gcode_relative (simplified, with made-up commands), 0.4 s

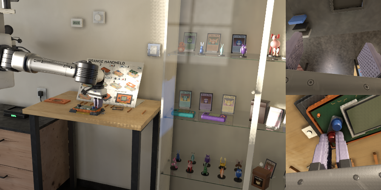R 446 -396 42, 0 0 -100, -5 100 0, 11. L 413 443 262, 0 0 -100, 0 -100 0, 94. Base. Camera -739 -1544 527, 79 56 -25, 58 -81 3

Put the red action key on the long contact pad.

T1 G91 G1 X0.0 Y0.0 Z0.0 A0.0 B0.0 C0.0 S26.3
